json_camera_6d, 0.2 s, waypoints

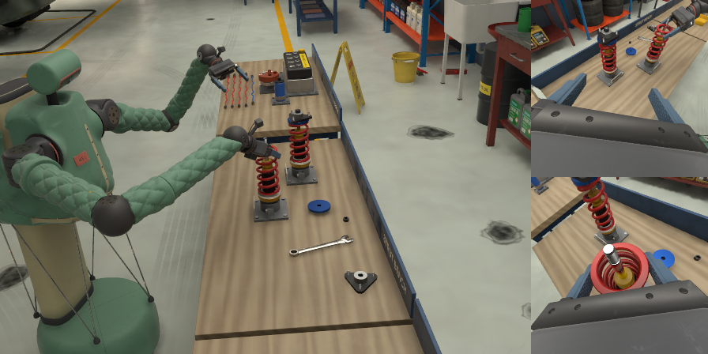R 7 -88 2025, 52 19 83, 81 22 -55, 84. L -131 -402 2381, 63 69 -36, -77 47 -44, 110. Base. Camera 1825, -7 -89 -45
{"right": {"position": [0.007, -0.088, 2.025], "rotation": [0.289, -0.956, 0.043, 0.806, 0.219, -0.550], "gripper": 0.084}, "left": {"position": [-0.131, -0.402, 2.381], "rotation": [0.135, -0.549, -0.825, -0.768, 0.468, -0.437], "gripper": 0.110}, "base": [0.000, 0.000, 0.000]}

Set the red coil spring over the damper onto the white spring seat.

{"right": {"position": [0.006, -0.081, 2.028], "rotation": [0.286, -0.958, 0.031, 0.803, 0.222, -0.552], "gripper": 0.072}, "left": {"position": [-0.131, -0.402, 2.381], "rotation": [0.133, -0.549, -0.825, -0.768, 0.469, -0.436], "gripper": 0.110}, "base": [0.000, 0.000, 0.000]}
